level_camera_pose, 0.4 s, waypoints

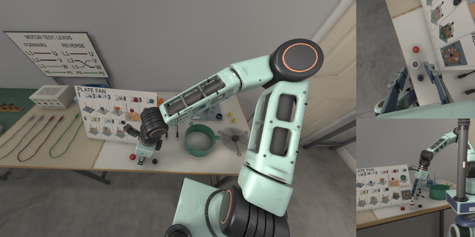R -161 532 205, -34 94 3, 12 1 99, 56. Base. Camera 629, 0 79 62, 100 0 0
R460633301466594503512501599056 B500500500

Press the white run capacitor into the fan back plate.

R458636302466594503512501599056
